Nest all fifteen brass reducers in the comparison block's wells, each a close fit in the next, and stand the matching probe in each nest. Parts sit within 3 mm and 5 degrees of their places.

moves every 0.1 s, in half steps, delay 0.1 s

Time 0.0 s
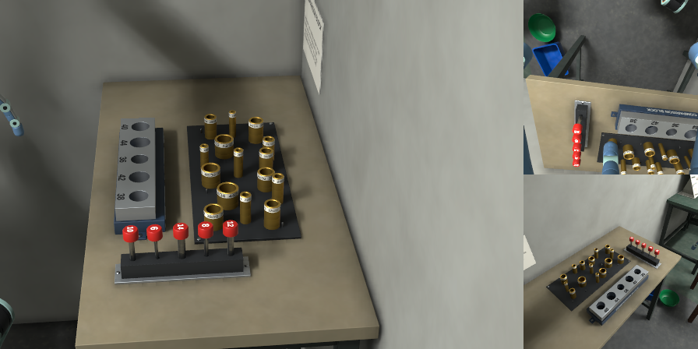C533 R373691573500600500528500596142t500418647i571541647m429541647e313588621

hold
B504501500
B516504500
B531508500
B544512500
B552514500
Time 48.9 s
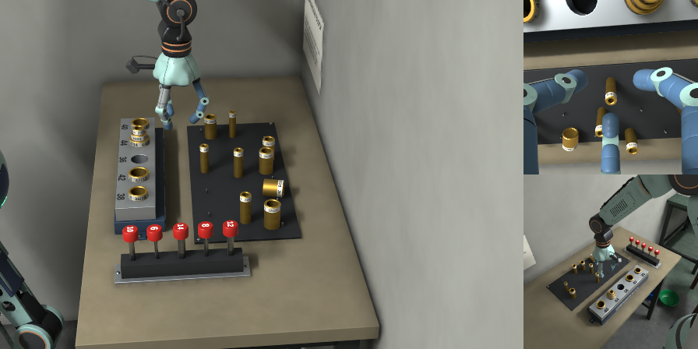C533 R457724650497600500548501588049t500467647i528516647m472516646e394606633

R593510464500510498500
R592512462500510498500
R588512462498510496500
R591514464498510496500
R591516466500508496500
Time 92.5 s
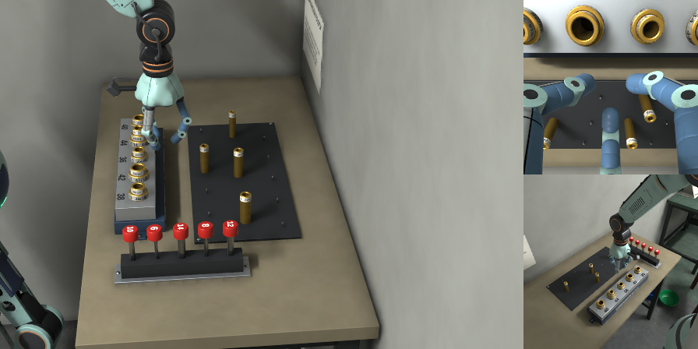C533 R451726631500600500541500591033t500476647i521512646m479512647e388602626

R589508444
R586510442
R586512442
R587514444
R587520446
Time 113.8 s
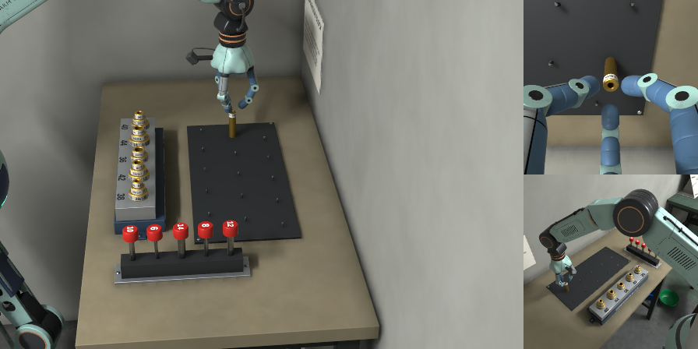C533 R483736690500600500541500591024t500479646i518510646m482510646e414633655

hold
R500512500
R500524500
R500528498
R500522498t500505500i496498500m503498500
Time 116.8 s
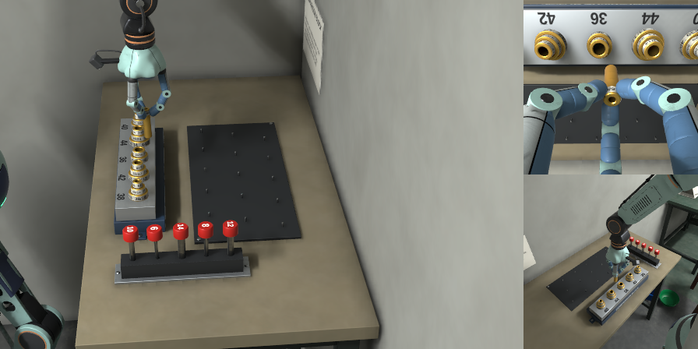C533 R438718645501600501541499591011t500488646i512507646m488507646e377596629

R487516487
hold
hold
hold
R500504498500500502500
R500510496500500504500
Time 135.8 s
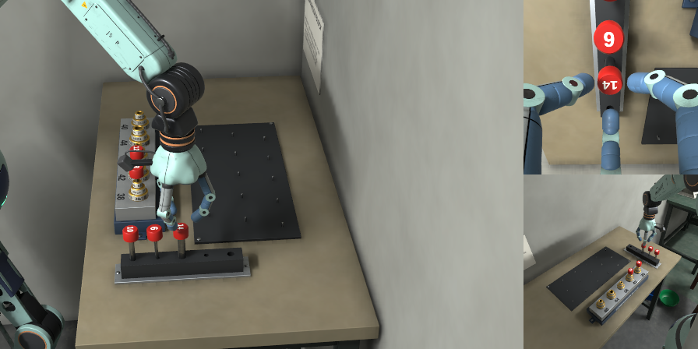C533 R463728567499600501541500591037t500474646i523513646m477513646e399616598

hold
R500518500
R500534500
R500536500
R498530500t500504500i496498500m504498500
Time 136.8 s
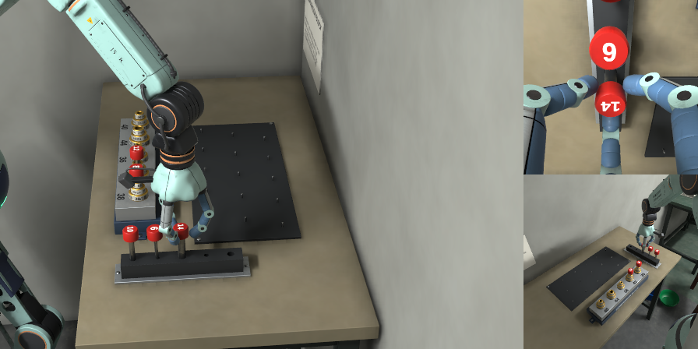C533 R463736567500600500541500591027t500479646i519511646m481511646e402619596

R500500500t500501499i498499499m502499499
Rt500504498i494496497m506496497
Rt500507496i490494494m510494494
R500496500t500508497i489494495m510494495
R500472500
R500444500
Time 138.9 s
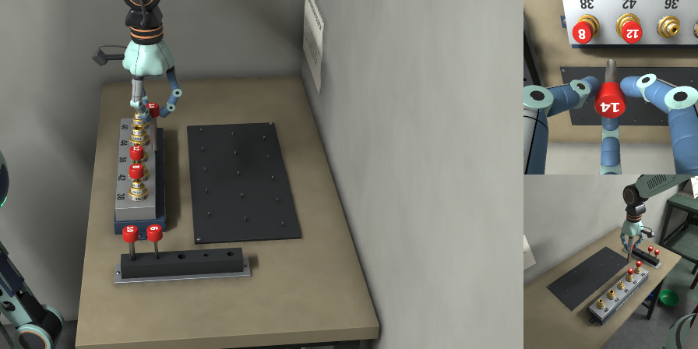C533 R445702620500600499541500591023t500481646i516509646m483510646e373594622

R469498600
R468504598
R470508598
R470514596
R471524590
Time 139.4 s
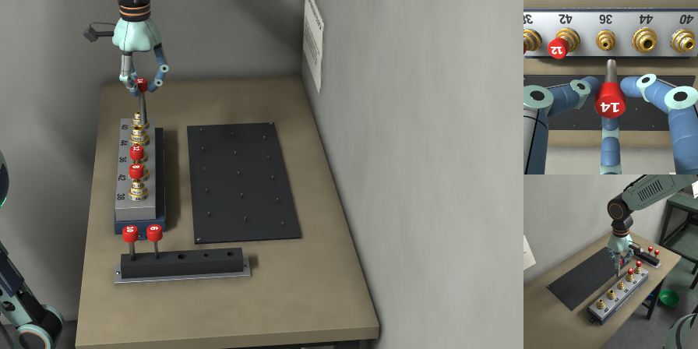C533 R437703647500600499541501591023t500481646i516509646m483510646e368592627

R479534563
R490538535
R496526515
R498510504
hold
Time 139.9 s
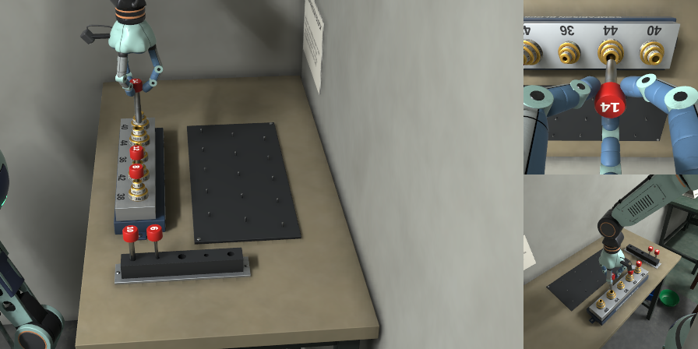C533 R433711659500600500541500591023t500481646i516509646m483510646e371593632

hold
R500510500
R500520500498500500500
R500520500i491494496
R500516500
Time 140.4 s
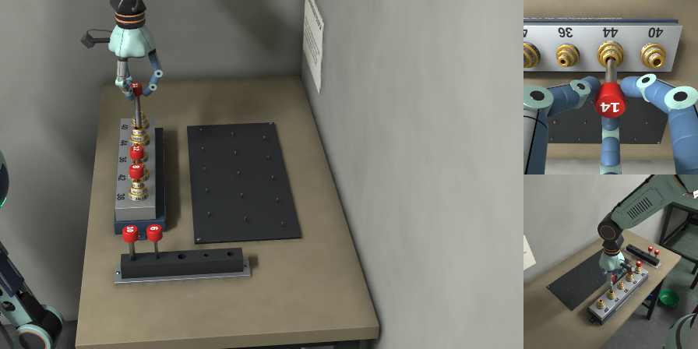C533 R433714660500600499541501591023t500481646i516509646m483510646e373594633

R500520498
R500530500
R500538500
R500542500
R500544500
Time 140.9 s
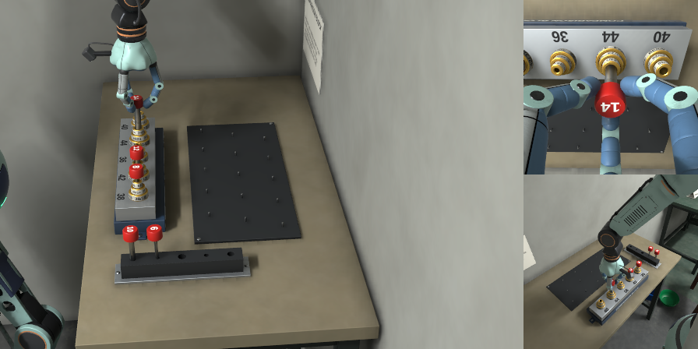C533 R433721659500600499541501591023t500481646i517509646m483510646e377596634

R500542500
R500532500
R500522500
R500510500
hold
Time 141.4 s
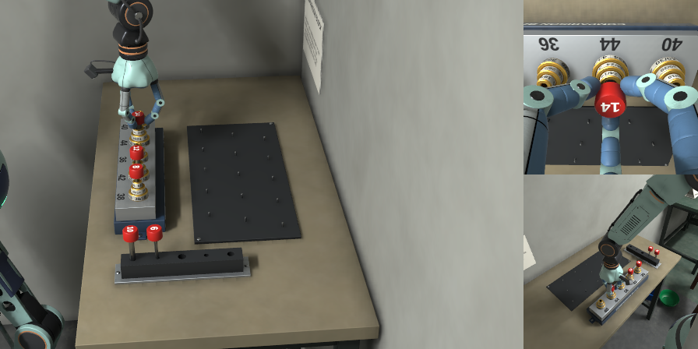C533 R433730660500600499541501591023t500481646i517509646m483510646e384600637

hold
Rt500506497i493496496m507496497
R500494500t500502499i497499499m502499499
R500470500t500499500i501501500m499501500
R502444498t500497500i503501500m497502500
R502438496t500495500i504502500m496502500
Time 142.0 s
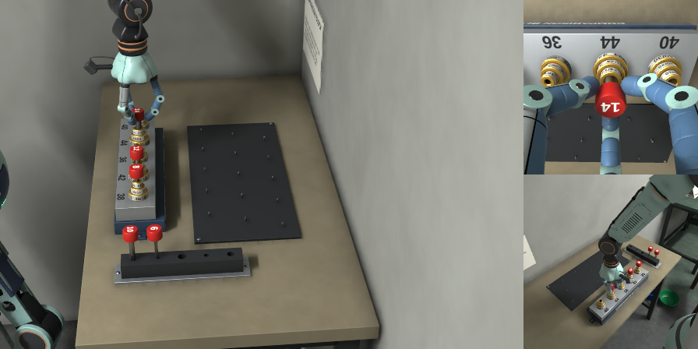C533 R433726659500600499541501591026t500479646i518510646m481511646e382599636

R503444488
R510464461t500497500i503502500m498501500
R515486430t500498500
R518500408
R519504399i501501500
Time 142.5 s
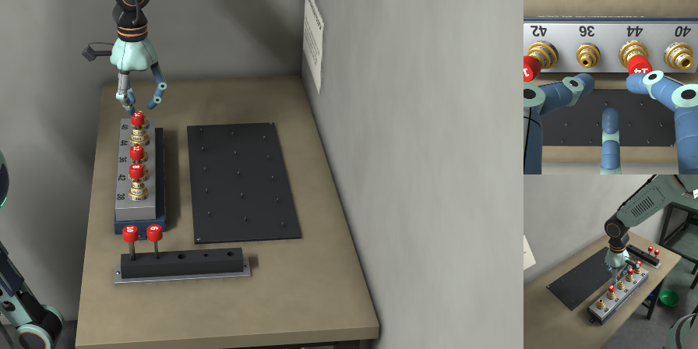C533 R435716648500600500541500591035t500474646i522512646m478513646e374594630

R521504395m499500500
R521506395
R521508395
R523508393
R523510393
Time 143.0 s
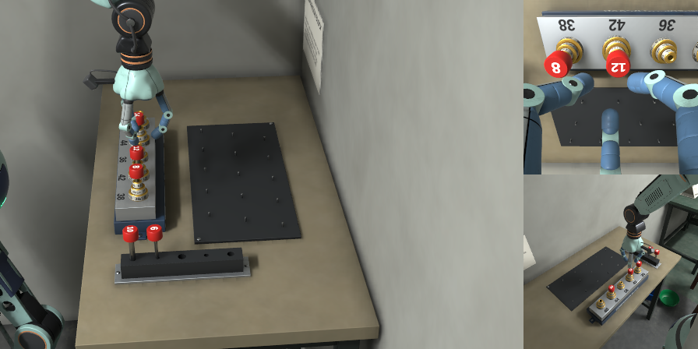C533 R440718619500600500541500591036t500474646i523513646m477513646e377595622

R523510395
R521510395
R521512395500500500500
R521514395
R523516395
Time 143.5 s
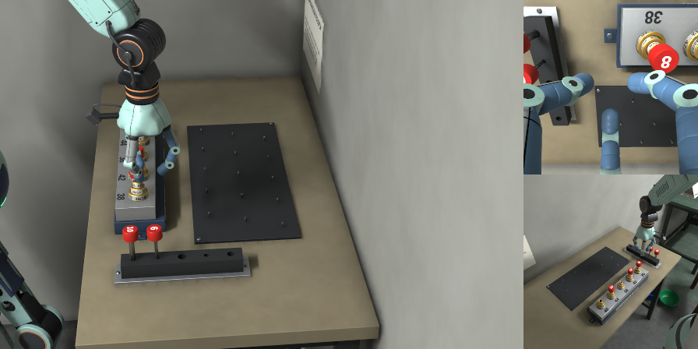C533 R446720590500600501541499591036t500474646i523513646m477513646e384600612

R521520397
R520524403
R514528428
R509530457
R506520479498500498500
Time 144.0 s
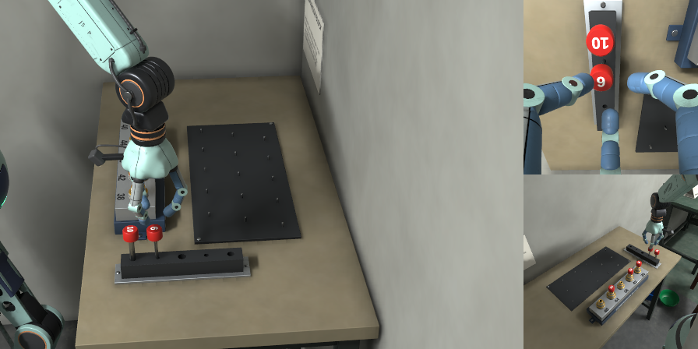C533 R451726567500600501541499591036t500474646i523513646m477513646e392609600

hold
hold
hold
R500516502
R498532502
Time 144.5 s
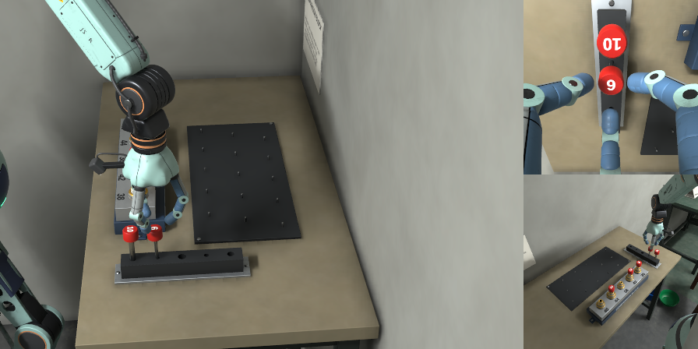C533 R451728565500600500541500591036t500474646i523513646m477513646e393610598

R498538500
R500532500t500504500i496498500m504498500
R500520500
R500510500t500504500i496498500
R500504500t500504500i496498500m504498500
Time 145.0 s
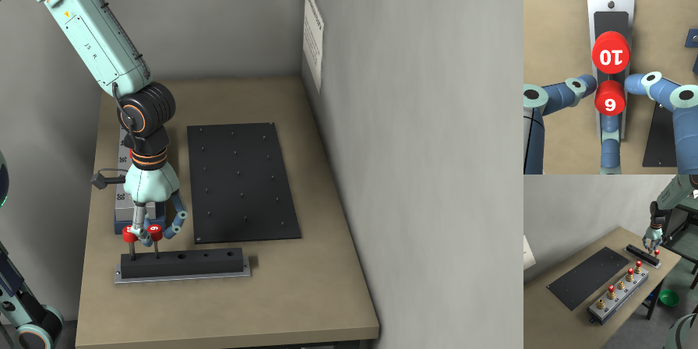C533 R451736565500600500541500591030t500477646i520511646m480511646e396614596

Rt500504500i496498500
Rt500504500i496498500m504498500
Rt500501500i497498499m502499499
Rt500504498i493496497m507496497
Rt500507496i489494494m511494494
R500496500t500508496
R500470500
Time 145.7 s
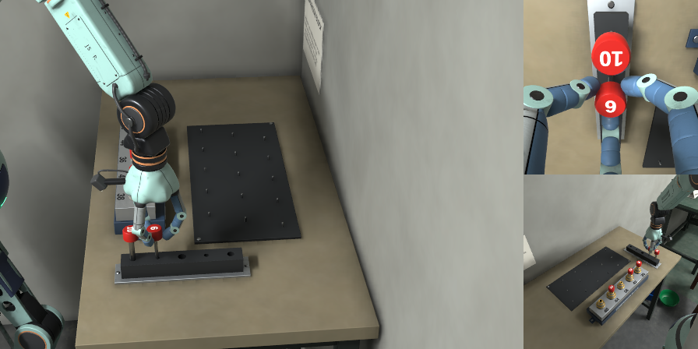C533 R451737565500600500541500591023t500481646i517510646m483510646e397614596

R500440500
R500414500
R500400504
R496400523
R491410545
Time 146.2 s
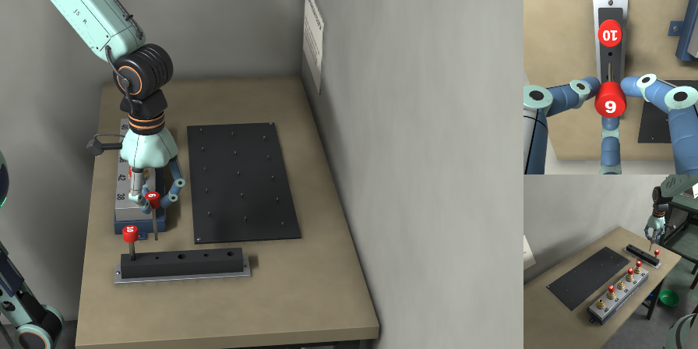C533 R451716566501600500541500591023t500481646i517510646m483510646e389606600

R485430570
R481448589
R479466599
R477480603
R477490605
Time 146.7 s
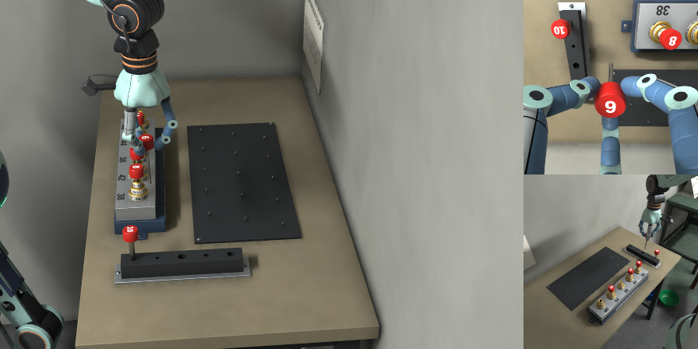C533 R446701588501600499541500591023t500481646i517510646m483510646e376596613

R477494605
R477500607
R477504605
R477506607
R479512605
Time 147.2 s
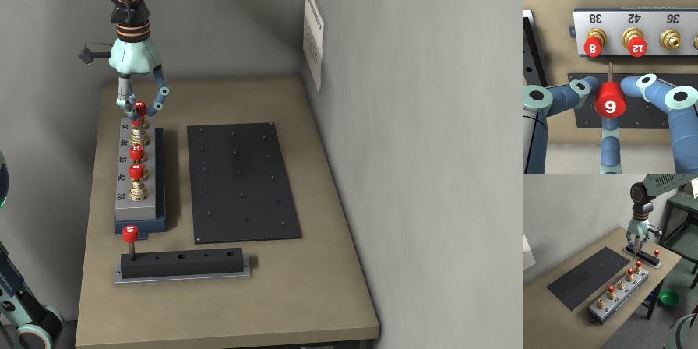C533 R440700617500600499541501591023t500481646i517510646m483510646e367592621

R479522603
R480532597
R485542570
R492546539
R496532517
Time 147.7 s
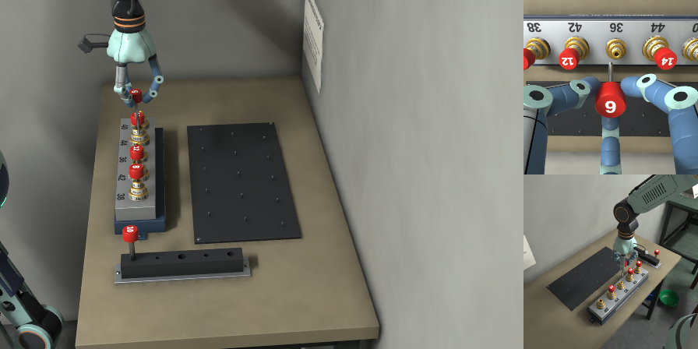C533 R435708641500600499541501591023t500481646i517510646m483510646e367592626

R498512504
Rm509494495
hold
R500502500
R500510500500500502500
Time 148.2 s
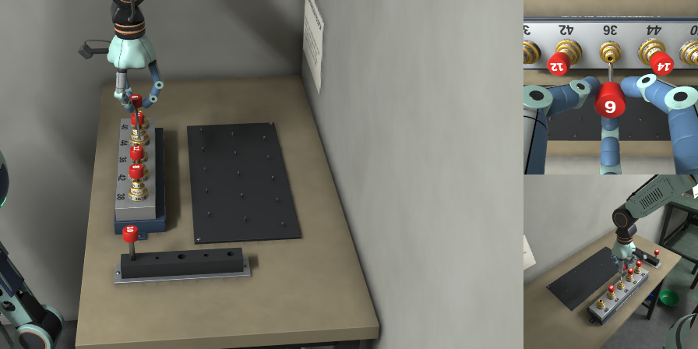C533 R435711642500600500541500591023t500481646i516510646m482509646e370592627

R500518500498500504500
R500520500
R500518500
R500522500
R500530500
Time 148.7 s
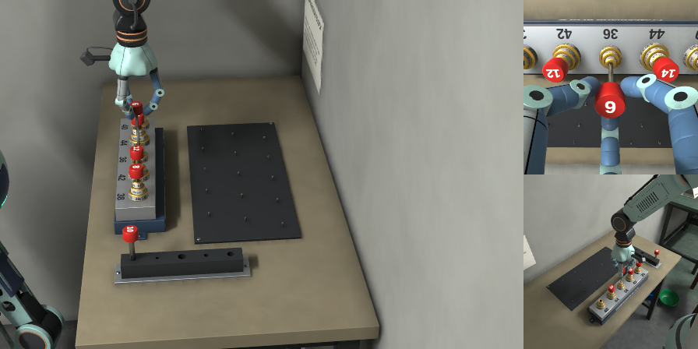C533 R435715642498600499541501591023t500481646i516510646m482509646e373594628

R500536500
R500542500
R500544500
R500542500
R500534498
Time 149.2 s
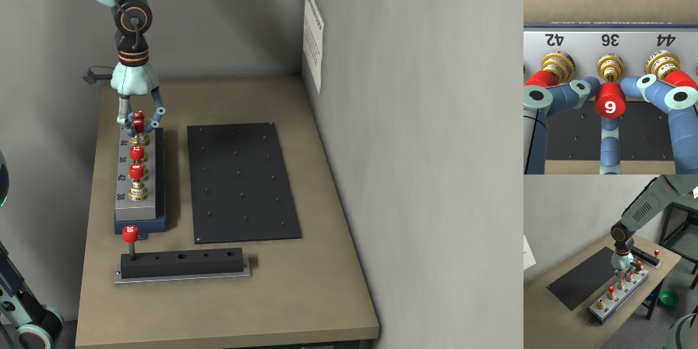C533 R435726642498600499541501591023t500481646i516510646m482509646e381597629

R500522498
R500510500
Ri491494495m510495496
hold
R500500500
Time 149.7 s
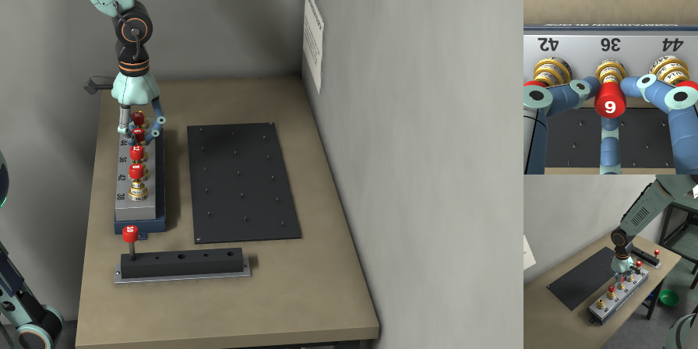C533 R435731642498600499541501591023t500481646i516509646m482510646e384599630

Rt500505498i493495497m507496497
R500498500t500502499i498498499m502499499
R500492500t500499500i501501500m499500500
R500472500t500497500i502502500m497502500
R500448500t500496500i503502500m496502500
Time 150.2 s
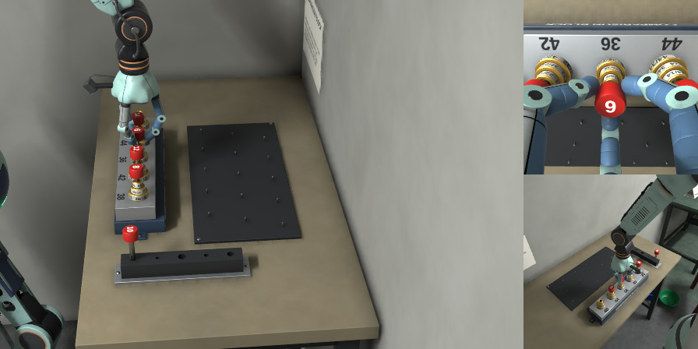C533 R435729642498600499541501591026t500479646i518510646m481510646e384599630

R500434498
R501434490t500497500i503502500
R504452461i503502500m499501500
R507474433
R507490413
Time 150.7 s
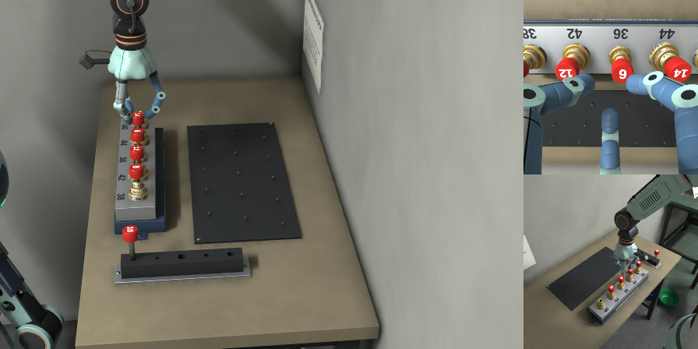C533 R435714636499600500541501591035t500475646i522513646m478512646e373594627

R508500403t500499500
R507506401
R507510401500500498500
R507514401
R507516399
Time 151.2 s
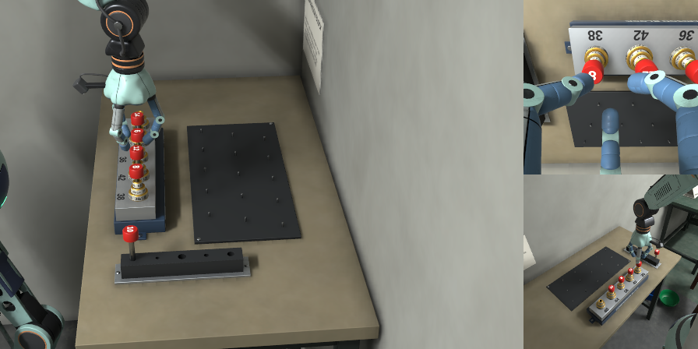C533 R437715609499600501541499591036t500474646i523513646m478513646e373594620

R507518401
R508520403
R508520403
R510522402498500498500
R508526405
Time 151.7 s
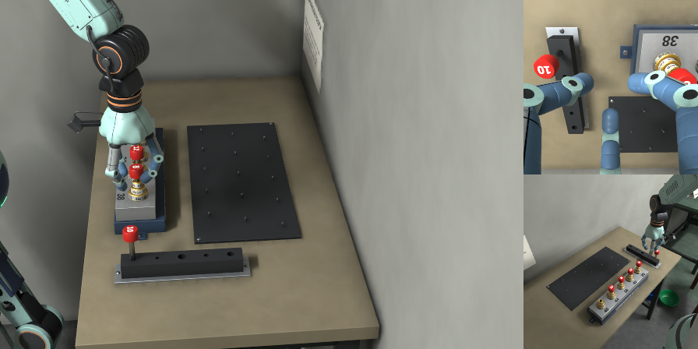C533 R439720582499600501541499591036t500474646i523513646m478513646e380599610

R506530409
R505534433
R504534461
R502522484
hold
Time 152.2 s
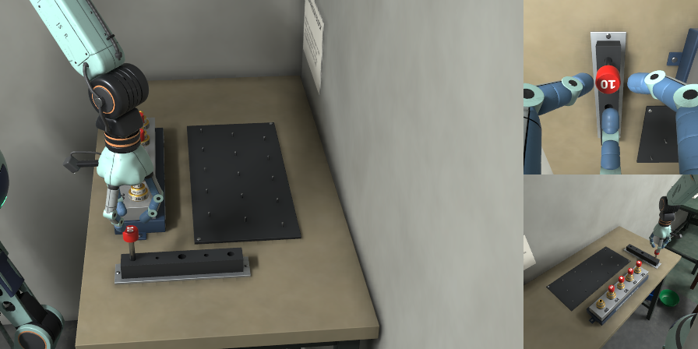C533 R441728564500600501541500591036t500474646i523513646m478513646e388606598

hold
hold
R500516500
R500532500
R500536500
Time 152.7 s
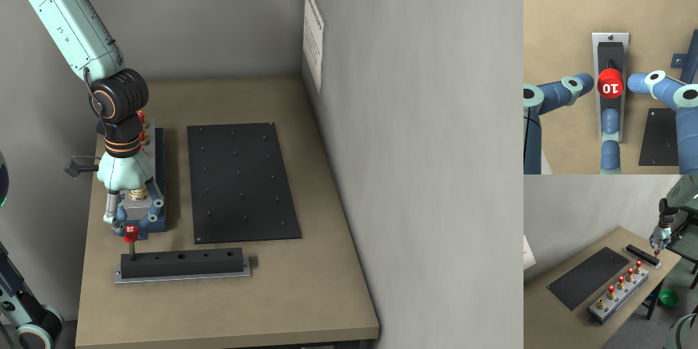C533 R440731564500600500541500591036t500474646i523513646m478513646e388607598

R500532500t500504500i496498500m503498500
R500522500
R500510500i496498500m503498500
Rt500504500i496497500m504498500
Ri496497500
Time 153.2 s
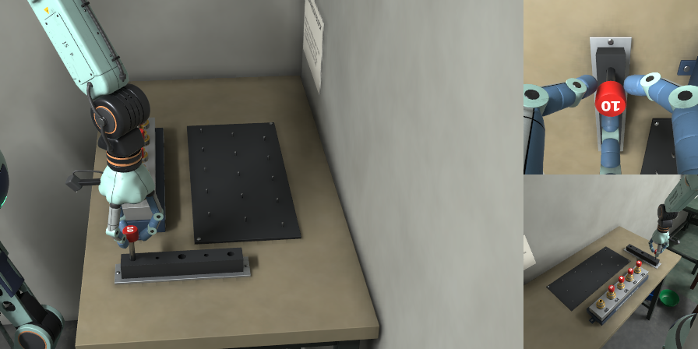C533 R441736564500600500541500591028t500478646i519511646m481511646e391610596

R500500500t500504500i496497500m504498500
Rt500501500i498499499m502499499
Rt500504498i494496497m506497497
Rt500507496i490494494m510494494
R500496500t500508496i489494494m510494495
R500470500
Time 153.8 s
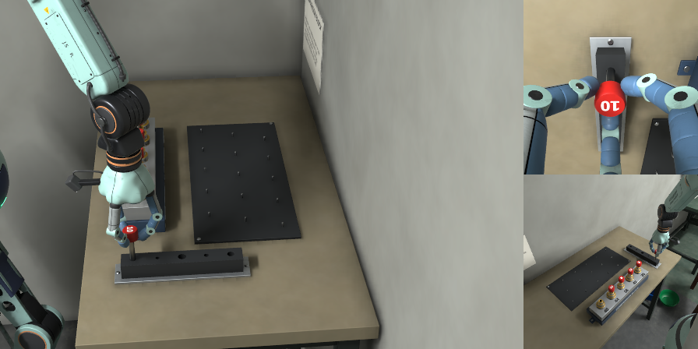C533 R441736564500600500541500591023t500480646i517509646m483509646e391610596

R500442500t500507497i490495495
R500418500
R501408506
R497416528
R496428555
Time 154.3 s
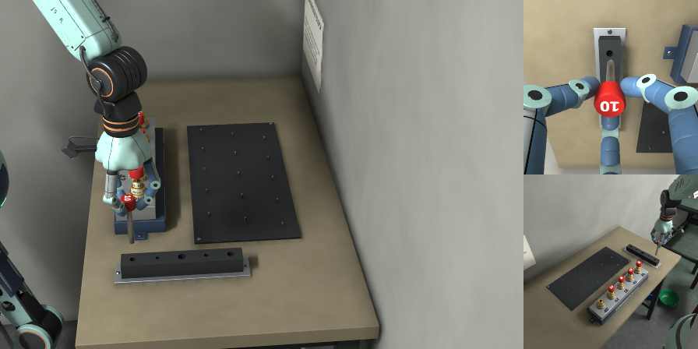C533 R440717565501600500541500591023t500480646i516509646m483509646e384603601

R494446579
R492458595
R491470602
R491474604
R491478604
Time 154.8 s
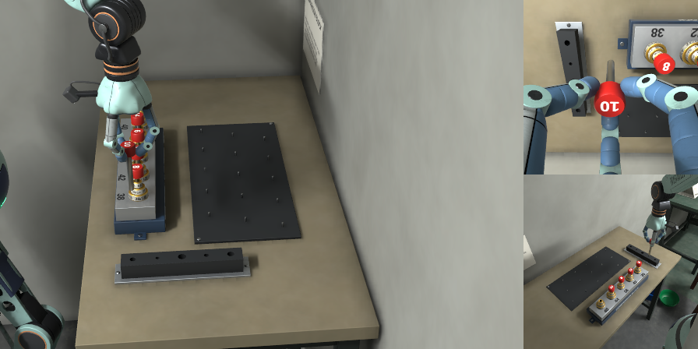C533 R438705589500600499541501591023t500480646i516509646m483509646e372594614

R492482608
R492486608
R491486606
R492488608
R492490610
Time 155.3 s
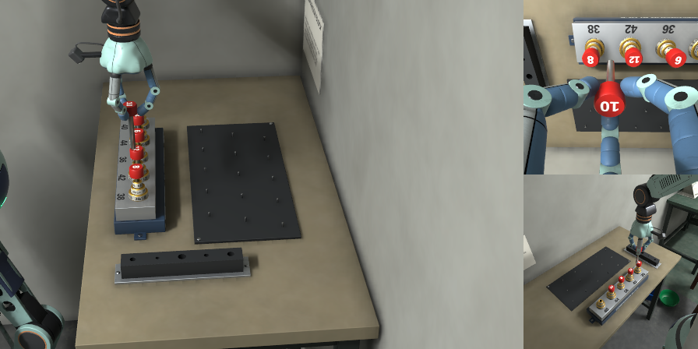C533 R436700618500600499541501591023t500480646i516509646m483509646e363591622

R494492607
R494494607
R492498608
R492500608
R492506610
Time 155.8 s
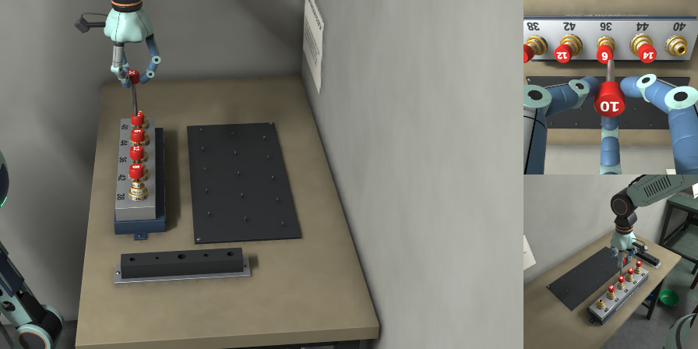C533 R433698647500600499541501591023t500480646i516509646m483509646e362590626

R492514608
R493528601
R494542591
R495552565
R498552534i491494496m510495496
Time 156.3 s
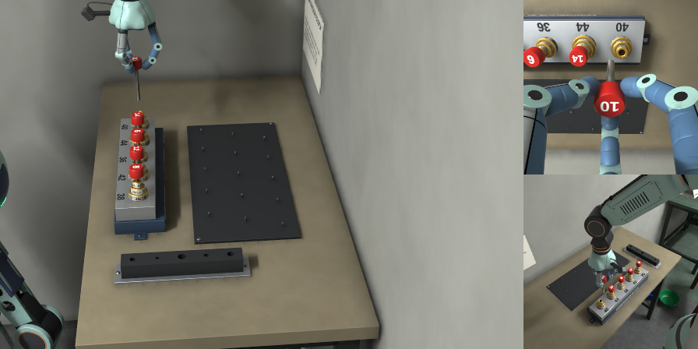C533 R431705674500600499541501591023t500480646i516509646m483509646e370593635

R499534512
hold
hold
hold
R500510500
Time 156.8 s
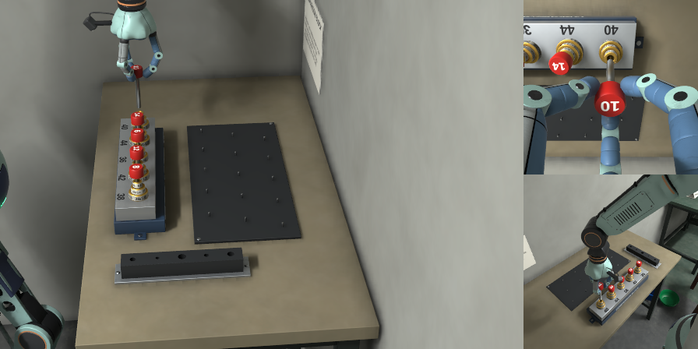C533 R431711677500600500541500591023t500480646i517509646m483509646e374595638

R500520502
R500520502
R500516500
R500522498
R500530500
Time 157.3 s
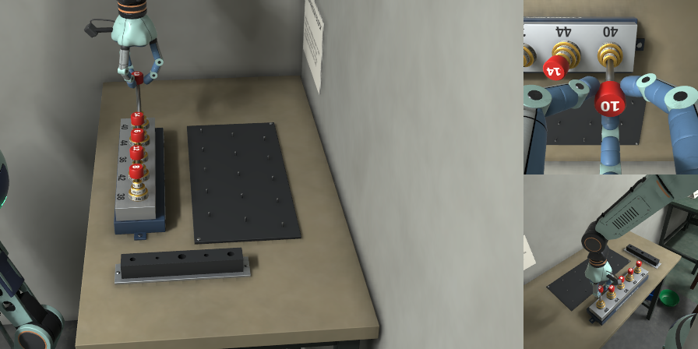C533 R431715677500600500541500591023t500480646i517509646m483509646e376596640

R500538500
R500542500
R500544500
R500542500
R500534500
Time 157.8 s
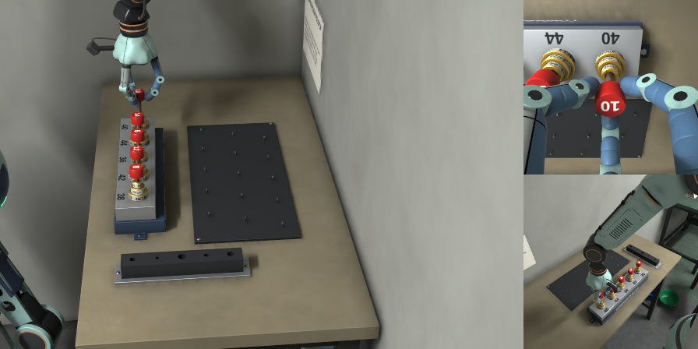C533 R431726677500600500541500591023t500480646i517509646m483509646e382600643

R500522500
R500510500
R500502500
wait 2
Rt500504499i495498498m505497498
R500494500t500501500i499500500m501500500
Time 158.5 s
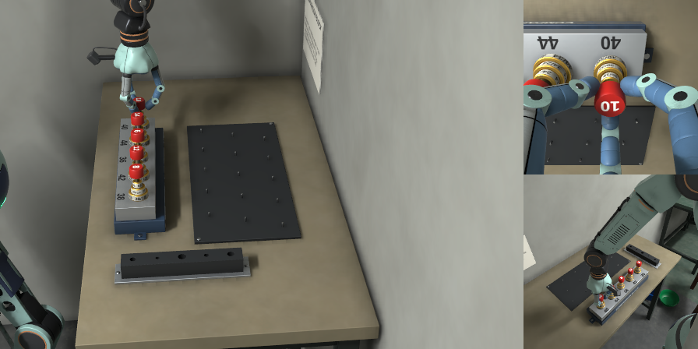C533 R431730677500600500541500591023t500480646i517509646m483509646e385602644

R500472500t500498500i502501500m498501500
R500448500t500500499i501500500m500500499
R501428492t500498500i502501500m498501500
R502418480t500496500i503502500m497502500
R505422457t500483501i515509500m485509501
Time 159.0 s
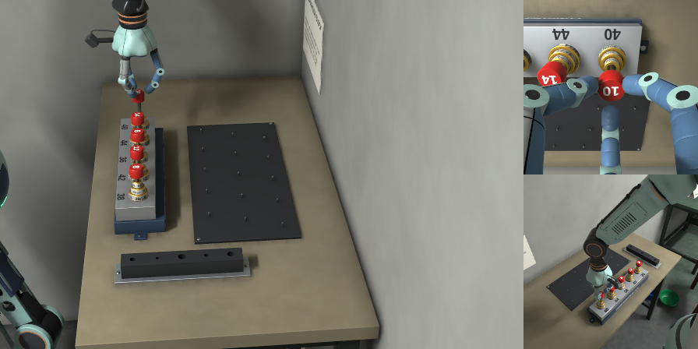C533 R431718675500600500541499591028t500478646i519510647m481511646e379598641

R507432439t500472500i524514500m476514500
R510442424t500475500i523514500m477513500
R508454421
R507466433
R507476449
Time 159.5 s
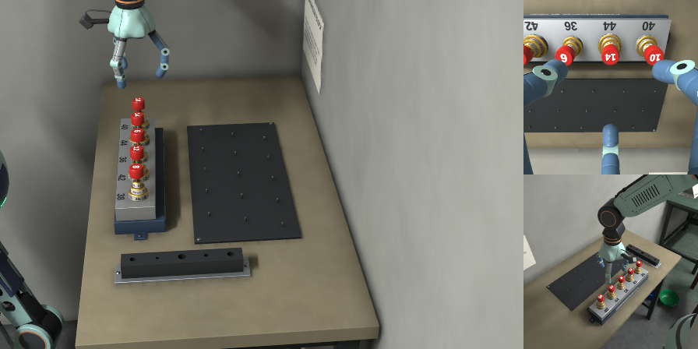C533 R433701657500600501541499591087t500448646i544526647m456525647e367592630

R503488472m499501500
hold
hold
hold
hold
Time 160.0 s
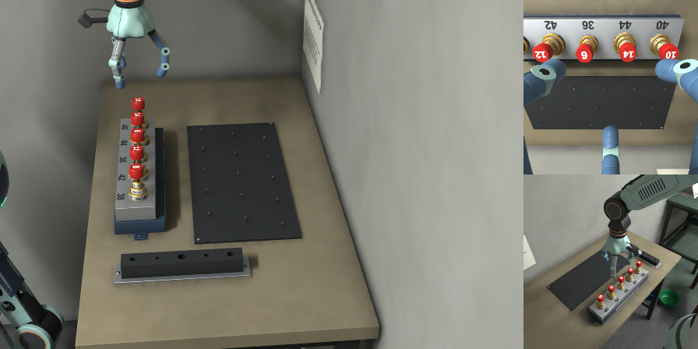C533 R434699652500600500541500591090t500447646i546527647m454526647e364591628

hold
hold
hold
hold
hold
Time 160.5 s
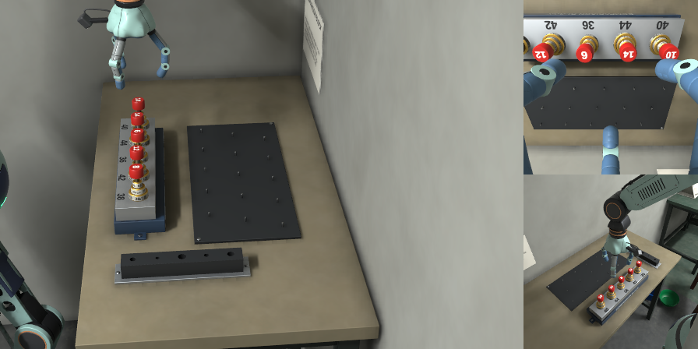C533 R434699652500600500541500591090t500447646i546527647m454526647e364591628

hold
hold
hold
hold
hold
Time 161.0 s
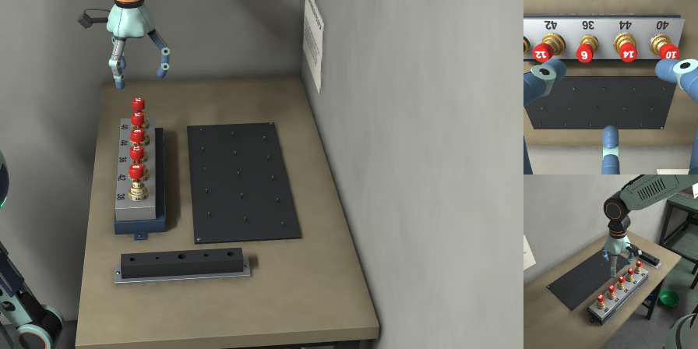C533 R434699652500600500541500591090t500447646i546527647m454526647e364591628

done
